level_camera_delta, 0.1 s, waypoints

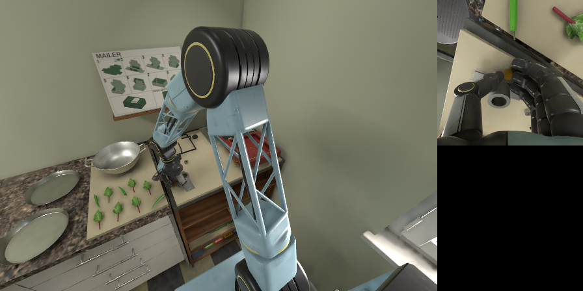R -223 681 548, 0 100 8, -82 -4 57, 15, tips 0 -24 175, 30 11 177, 0 14 178, -30 12 177. Camera 724, 0 63 78, 100 0 0

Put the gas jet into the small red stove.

R498503502501500501486t500507498i500499500m500498499r500499500
